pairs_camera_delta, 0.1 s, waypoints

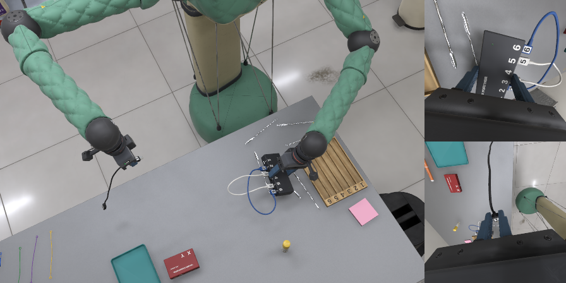R -247 56 1425, 21 36 91, -54 -73 42, 15. L 249 116 1711, -43 51 75, -85 4 -52, 70. Camera 1692, -6 -41 -91

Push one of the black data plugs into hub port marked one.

R: position x=+64 y=-2 z=+27 rotation rx=+4.8 ry=+7.8 rz=+11.9 grip=-15 | L: position x=+14 y=-7 z=+9 rotation rx=+2.2 ry=+7.9 rz=-4.6 grip=-10
